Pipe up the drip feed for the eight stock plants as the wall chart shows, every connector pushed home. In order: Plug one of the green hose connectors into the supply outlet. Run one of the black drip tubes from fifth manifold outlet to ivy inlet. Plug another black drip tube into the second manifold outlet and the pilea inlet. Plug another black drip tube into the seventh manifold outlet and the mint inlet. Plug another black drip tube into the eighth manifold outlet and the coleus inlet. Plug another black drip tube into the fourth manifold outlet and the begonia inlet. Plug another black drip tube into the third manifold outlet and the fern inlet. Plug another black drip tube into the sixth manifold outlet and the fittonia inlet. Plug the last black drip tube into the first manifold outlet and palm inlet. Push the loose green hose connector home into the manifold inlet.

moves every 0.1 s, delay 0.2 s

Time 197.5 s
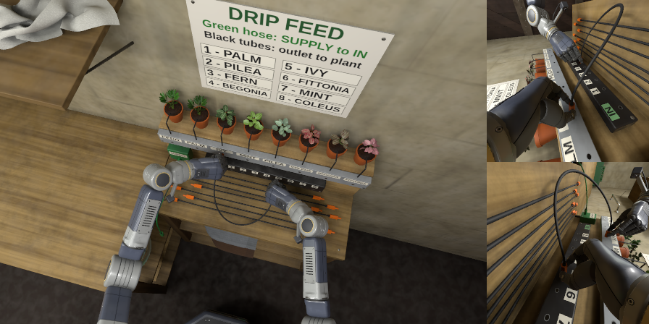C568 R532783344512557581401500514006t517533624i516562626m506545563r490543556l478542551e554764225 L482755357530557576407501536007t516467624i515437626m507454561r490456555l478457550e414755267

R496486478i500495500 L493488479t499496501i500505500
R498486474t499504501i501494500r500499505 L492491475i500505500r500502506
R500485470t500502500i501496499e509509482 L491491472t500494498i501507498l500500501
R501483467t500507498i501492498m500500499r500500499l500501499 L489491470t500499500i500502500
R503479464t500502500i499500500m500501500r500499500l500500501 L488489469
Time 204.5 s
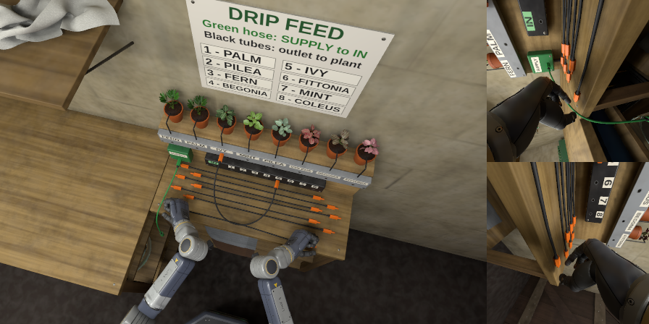C568 R561793291577561482525497597011t515529624i515565625m507544575r490540566l479539560e539784204 L433793324424561522475504403011t515471624i515435626m506456574r490460566l478461559e419786231

R489505504 L509506505498500501500
R492505503498501500500 L508505504498500500500
R494505502 L505505502
R497506500 L502505500
R498504497501500500500 L500504495501500500500
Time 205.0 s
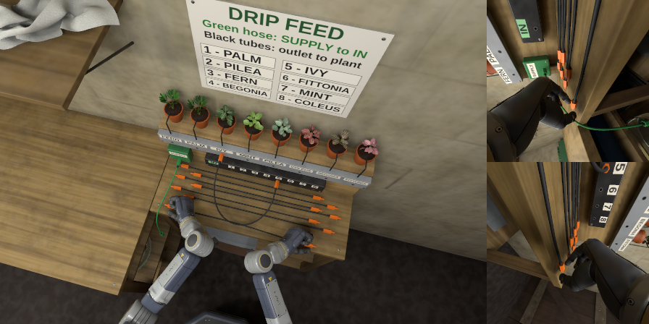C568 R557796293576561478527500596010t515529624i515565625m507544575r490540566l479539560e538783208 L437796327424561520476501403009t515470624i515436626m506456574r490460566l478461559e420785235

R498501494502500499500 L498501490502500501500
R498500494505500497500 L497500488506499500500
R498500494508500495500 L497501488509498500500
R499501494512501494500 L497501490513498499500
R499501494515501494500 L498501492516499498500
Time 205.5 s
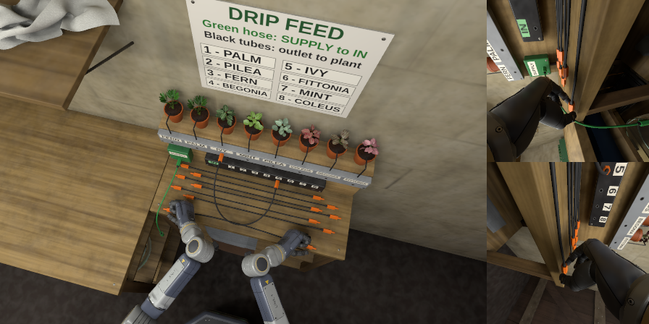C568 R556797291578560482527494596010t515529624i515565625m507544575r490540566l479539560e537784206 L437797323423560523477507403010t515470624i515436626m506456574r490460566l478461559e420786231

R498501495516500493500 L499502494517500498500
R498502496516500493500 L499502495517500498500
R499502497516501493500 L499502496517499498500
R499502498514501494500 L500502498516499498500
R500501498509500496500 L500501499510500499500
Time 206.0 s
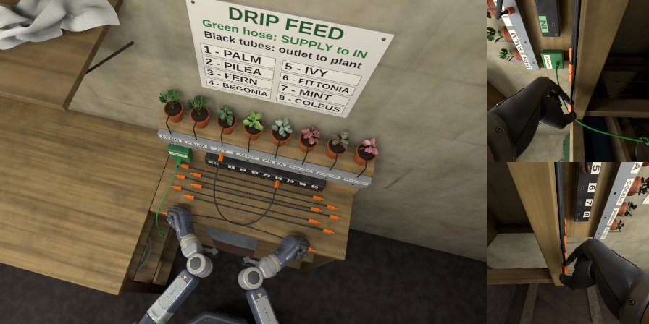C568 R555798290585553497526464590010t515529624i515565625m507544575r490540566l479539560e535788196 L436798320425553539479536409009t515470624i515436626m506456574r490460566l478461559e418790219

R500500499i500499500 L500500499
hold
Rt500504500i500497500 Lt500497500i500505500
Rt500505500i500496500 Lt500496500i500506500
Rt500505500i500501500 Lt500496500i501506500
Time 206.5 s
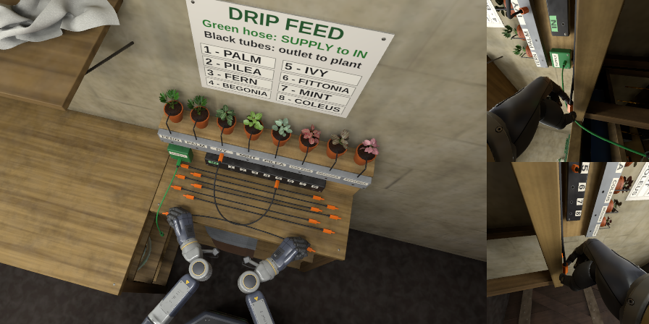C568 R555798290587549502524453585009t515530624i515564625m507543574r490540566l479539560e534789193 L436799320425549545480547414009t515470624i515437626m506456574r490460566l478461559e417791215

Rt500505500i500501500 Lt500496500i500501499
Rt500504500i500502500 Lt500496500
Rt500504500 Lt500497499i501506498
Rt500505500 Lt501492497i502513497m500500497r500499498l501499498
Rt500503499i500496499r500500499 Lt501487495i503518494r500500497
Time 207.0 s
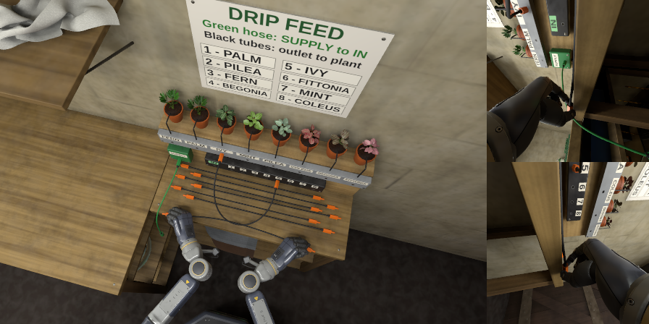C568 R555799290587549502524453585002t515537625i515564625m507543574r490540566l479539560e534789193 L436799320425549545480547414003t515466625i516440625m506456574r490460566l478461559e417791215

Rt501507497i501492498m500500497r500500497l500500498 Lt502486495m500500497l501499497
Rt501506497l501500497 Lt502485495m500500497r500500497
Rt501507498m500500497r500500497 Lm500500497r500500497l500500498
Rm500500497r500500497l501501497 Lm500500497r500500497l500500498
R500499499m500500497r500500497 L500499499m500500497r500500497l500500498
